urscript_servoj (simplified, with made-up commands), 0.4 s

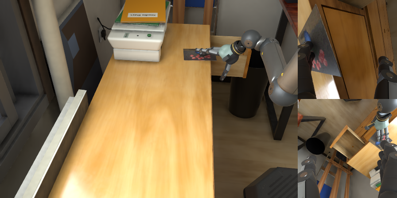R joints 133 15 -122 89 -73 41 68, 557 -103 1159, 0 0 -100, 0 100 0, 126, tips 0 -75 145, 23 74 147, 0 74 147, -23 74 147. L joints 12 2 -44 91 68 -62 -5, 581 112 786, 61 21 -77, -72 -27 -64, 126, tips 0 76 145, 23 -75 146, 0 -75 146, -23 -103 129. Torso joints 761. Camera -222 1063 1571, 63 -46 -63, -60 -80 -2
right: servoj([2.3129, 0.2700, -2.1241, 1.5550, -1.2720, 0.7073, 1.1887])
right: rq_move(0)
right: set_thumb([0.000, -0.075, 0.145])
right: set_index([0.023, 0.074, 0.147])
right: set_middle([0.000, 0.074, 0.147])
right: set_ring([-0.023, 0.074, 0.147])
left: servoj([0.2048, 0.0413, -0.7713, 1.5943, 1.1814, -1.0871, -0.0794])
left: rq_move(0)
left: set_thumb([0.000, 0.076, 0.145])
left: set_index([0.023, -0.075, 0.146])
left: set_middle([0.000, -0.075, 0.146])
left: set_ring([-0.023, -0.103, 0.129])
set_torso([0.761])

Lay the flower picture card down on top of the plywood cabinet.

right: servoj([2.3126, 0.2684, -2.1249, 1.5524, -1.2725, 0.7086, 1.1873])
left: servoj([0.2100, 0.0487, -0.6711, 1.5709, 1.0385, -1.0964, -0.0288])
left: rq_move(14)
left: set_index([0.023, -0.070, 0.148])
left: set_middle([0.000, -0.069, 0.148])
left: set_ring([-0.023, -0.102, 0.129])
